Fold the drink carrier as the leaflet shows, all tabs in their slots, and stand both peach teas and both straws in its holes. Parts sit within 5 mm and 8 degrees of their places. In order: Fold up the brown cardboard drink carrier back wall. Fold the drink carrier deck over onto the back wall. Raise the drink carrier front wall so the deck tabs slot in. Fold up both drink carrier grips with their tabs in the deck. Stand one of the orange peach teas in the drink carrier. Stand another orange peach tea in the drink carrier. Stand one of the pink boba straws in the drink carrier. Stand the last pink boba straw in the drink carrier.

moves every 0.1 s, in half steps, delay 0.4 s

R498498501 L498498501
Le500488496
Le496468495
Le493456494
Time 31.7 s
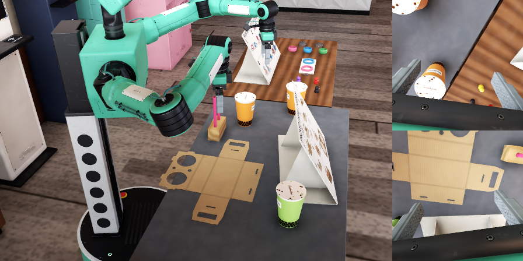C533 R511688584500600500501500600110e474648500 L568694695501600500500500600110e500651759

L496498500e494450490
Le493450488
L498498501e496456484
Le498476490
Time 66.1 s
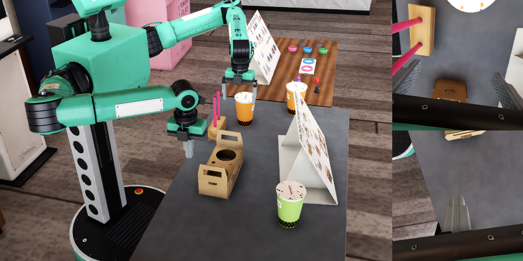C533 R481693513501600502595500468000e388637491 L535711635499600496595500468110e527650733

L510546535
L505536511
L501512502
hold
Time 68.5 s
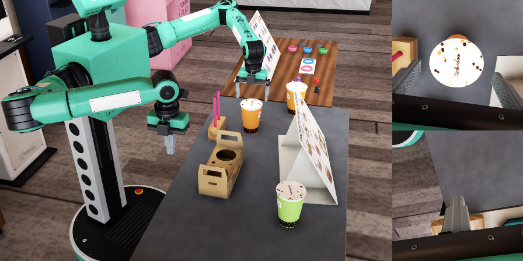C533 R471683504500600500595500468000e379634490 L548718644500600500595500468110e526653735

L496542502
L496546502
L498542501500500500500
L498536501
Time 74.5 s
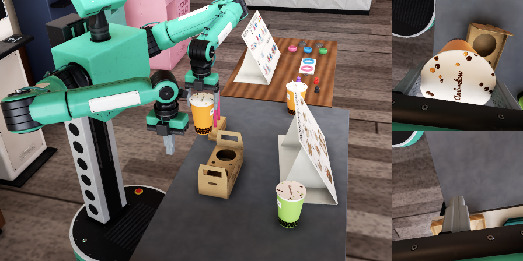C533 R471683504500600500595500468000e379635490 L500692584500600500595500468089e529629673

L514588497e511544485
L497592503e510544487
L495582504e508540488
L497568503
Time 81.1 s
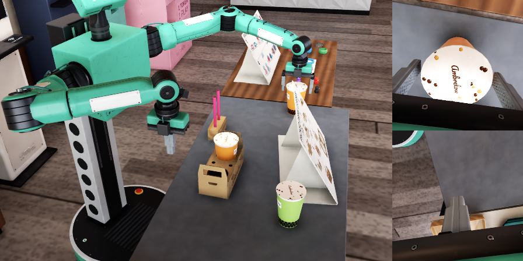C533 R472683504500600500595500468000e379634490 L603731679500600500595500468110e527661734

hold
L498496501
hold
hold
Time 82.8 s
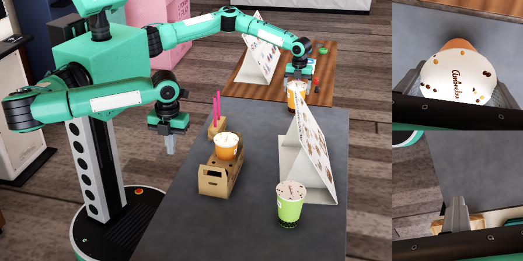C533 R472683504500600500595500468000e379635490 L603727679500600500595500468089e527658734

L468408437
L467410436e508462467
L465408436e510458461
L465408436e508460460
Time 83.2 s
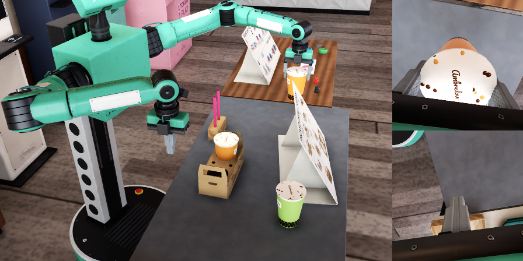C533 R471683504500600500595500468000e379635490 L599709674500600500595500468089e526653734

L466410438e507462458
L466412438e507462454
L468410437e506460450
L468412437e504458446
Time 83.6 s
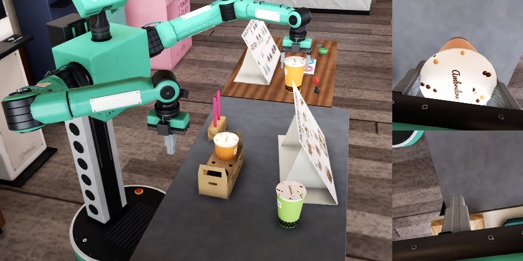C533 R472683504500600500595500468000e379635490 L593691660500600500595500468089e528646729

L465414436e503460443
L464416433e501460439
L459422426e499460434
L458430422e497462430
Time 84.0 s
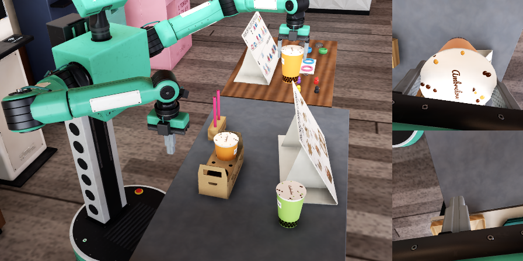C533 R472683504500600500595500468000e379634490 L585671645500600500595500468089e529635718

L455440417e498466425
L455450415e497470424
L453464411e496476422
L452476407e494482421
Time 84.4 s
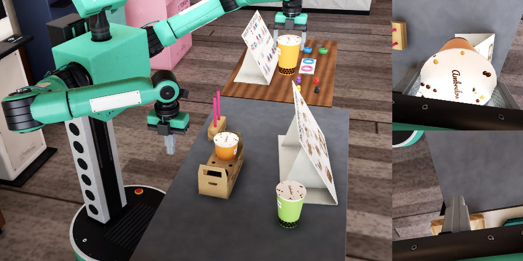C533 R471683504500600500595500468000e379635490 L577655630500600500595500468089e528627705

L451490406e494488421
L449504406e494494422
L450516408e494500422
L450524410e493506423
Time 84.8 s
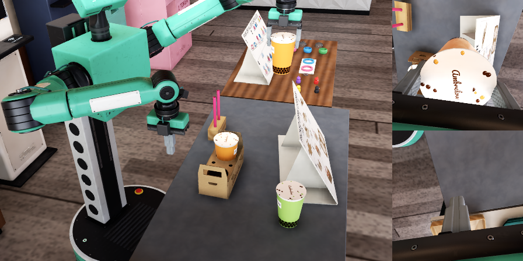C533 R471683504500600500595500468000e379635490 L569648613500600500595500468089e527622694

L454536413e493512425
L455542417e494516427
L456548419e492520428
L458552422e492524428
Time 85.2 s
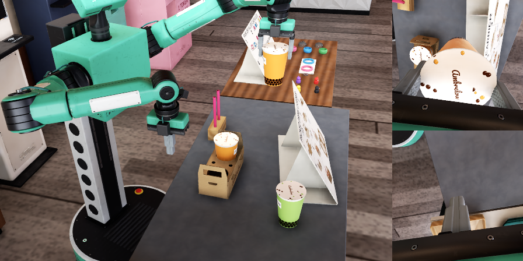C533 R471683504500600500595500468000e379634490 L559651592500600500595500468089e526620679

L459558426e491528430
L461560430e489532431
L461566430e486536428
L463564431e484536429
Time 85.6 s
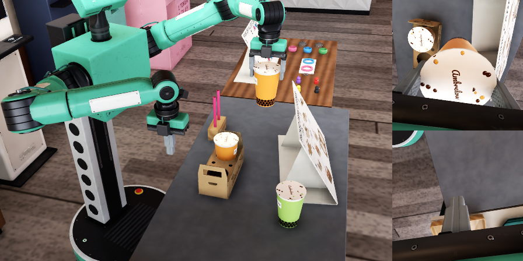C533 R471683504500600500595500468000e379634490 L549661573500600500595500468089e524623665

L461566432500500500500e481540426
L463564435e477542427
L468554444e475540434
L476540458e477528449
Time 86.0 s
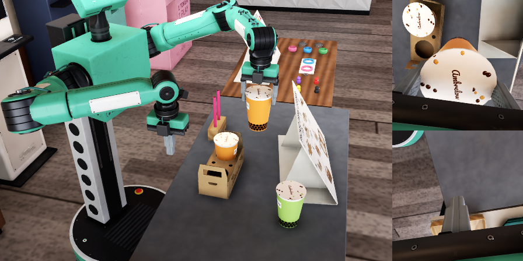C533 R471683504500600500595500468000e379635490 L541676557500600500595500468089e522629651

L487520479e485518469
hold
hold
hold
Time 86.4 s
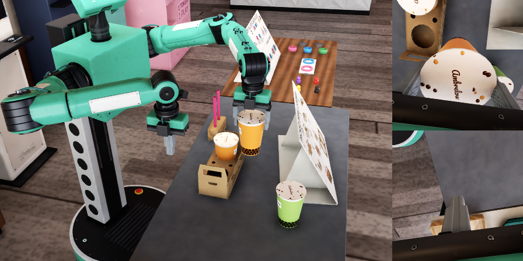C533 R471683504500600500595500468000e379635490 L534689543500600500595500468089e518637637

hold
hold
L498496505
L499496507
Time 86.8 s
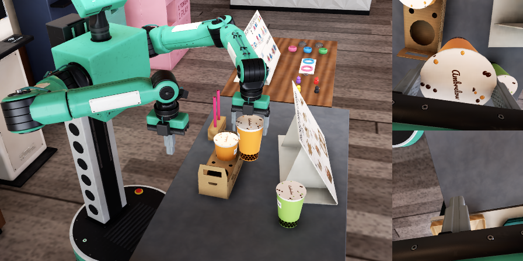C533 R471683504500600500595500468000e379634490 L533691541500600500595500468089e517638634

hold
L499494507
L498494505
hold
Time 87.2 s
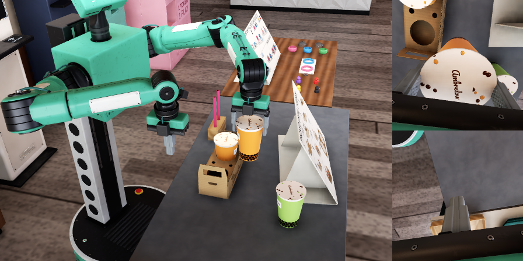C533 R471683504500600500595500468000e379634490 L533692541500600500595500468089e517639634

L484494509
L459494517
L431492528
L410492534e509478529
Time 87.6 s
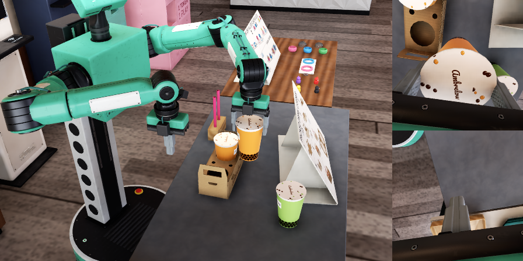C533 R471683504500600500595500468000e379634490 L533692542500600500595500468089e517638635

L403502537e507480523
L410522534e506492515
L434550525e507510506
L467582515e510536494
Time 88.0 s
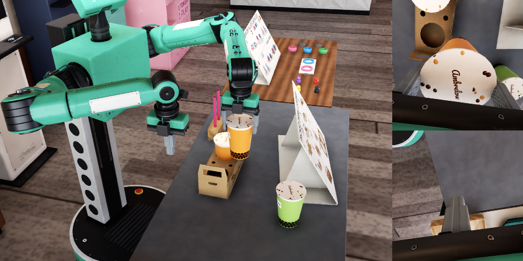C533 R471683504500600500595500468000e379634490 L520692546500600499595500468089e519635641

L492596507e512552487
L500588504e509550485
L499572503e505542487
L497562503e503536486
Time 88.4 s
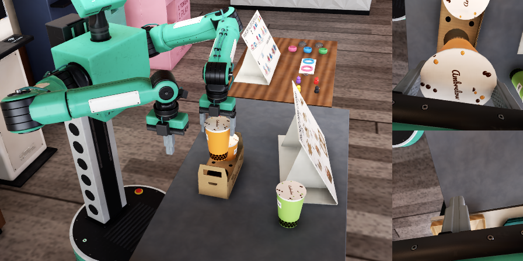C533 R471683504500600500595500468000e379634490 L507700551500600499595500468089e521634643

L498554505e502532488
L498546505e502532488
L500538504e501526491
L499528503
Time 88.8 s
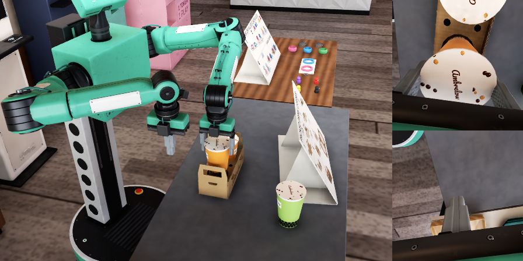C533 R471683504500600500595500468000e379634490 L507719551500600500595500468089e523643642

L497516503
L499504503
hold
hold
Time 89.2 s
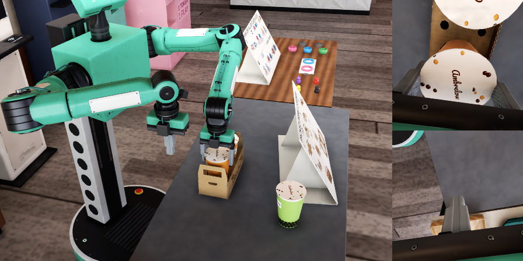C533 R471683504500600500595500468000e379634490 L507729551500600500595500468089e524649640

hold
L500498504500500500521
hold
hold
L499498503
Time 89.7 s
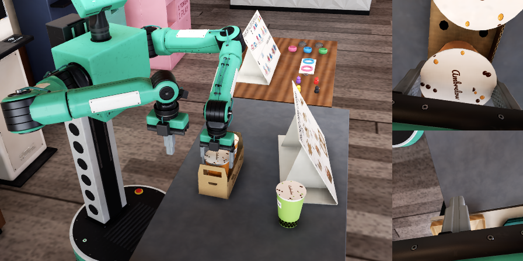C533 R471683504500600500595500468000e379634490 L507732551500600500595500468089e524651640

L499484503
L499458503
L500432511500500500460e497462510
L499414524500500500460
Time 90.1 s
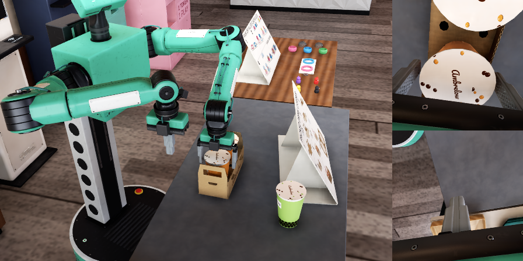C533 R471683504500600500595500468000e379634490 L507731551500600500595500468110e524651640

L500422552500500500460
L501450582500500500460
L503470602500500500473
L503474609e525476593
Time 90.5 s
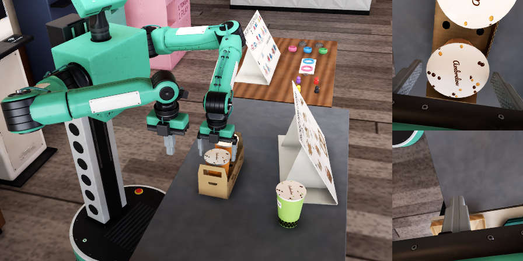C533 R471683504500600500595500468000e379635490 L507721552500600500595500468096e524647641

L502474611e520474598
L501476610e516482597
L501478608e512488599
L501478608e508494598
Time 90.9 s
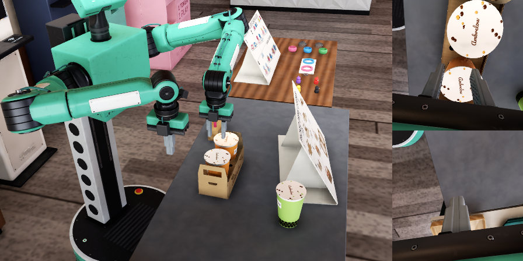C533 R471683504500600500595500468000e379634490 L507711569500600499595499468040e528639656

L502476611e502492605
L503476609
L501476608
L501478608
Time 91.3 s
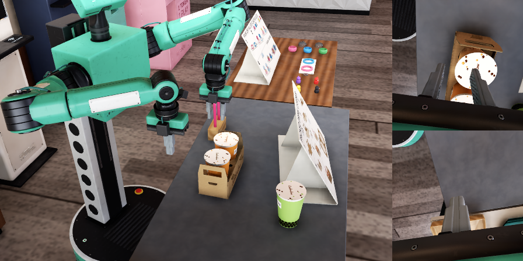C533 R471683504500600501595500468000e379635490 L508706595500600499595499468040e532633684

L501476610
L501476610e472514613
L501478610e465518611
L501482610e459528612
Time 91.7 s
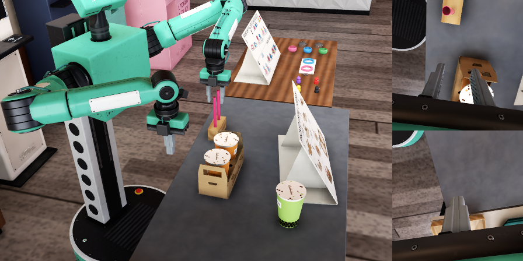C533 R471683504500600500595500468000e379635490 L509701617500600499595499468040e530633708

L502500590
L500530552
L500538522
L500522504
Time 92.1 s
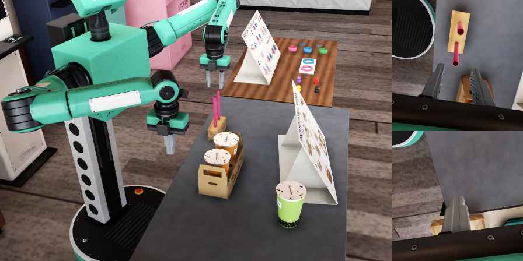C533 R471683504500600500595500468000e379635490 L509696640500600499595499468040e523638733

L498504501
hold
hold
L510512503
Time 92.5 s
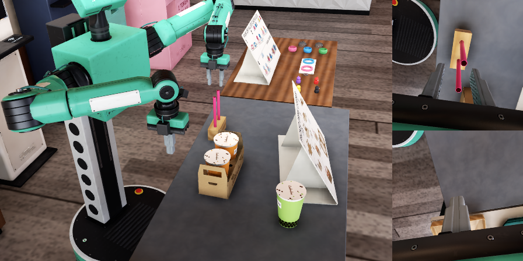C533 R471683504500600500595500468000e379635490 L510702647500600500595500468040e521643740

L519528503
L514544503
L503550503
L499550503
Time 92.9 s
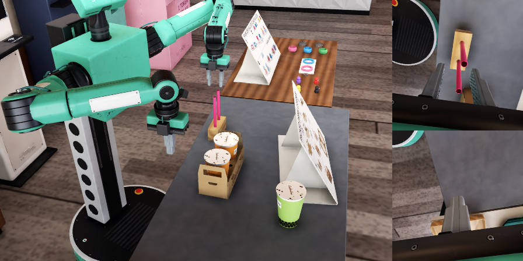C533 R471683504500600500595500468000e379635490 L510702647500600500595500468040e521643740

L498542501e507510495
L498528501e504502494
L498516501
hold
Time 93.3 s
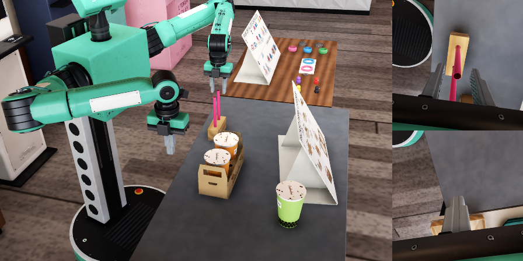C533 R471683504500600500595500468000e379635490 L513713648500600500595500468040e522648740

L498500501
L498498501500500500469
hold
hold
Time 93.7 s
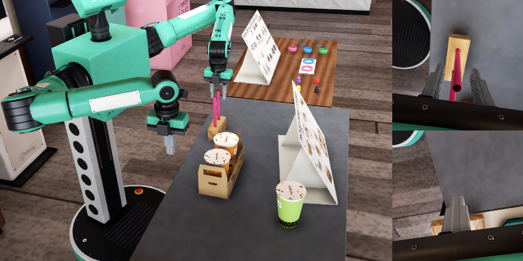C533 R471683504500600500595500468000e379635490 L513718648500600500595500468040e522649740

hold
hold
hold
hold
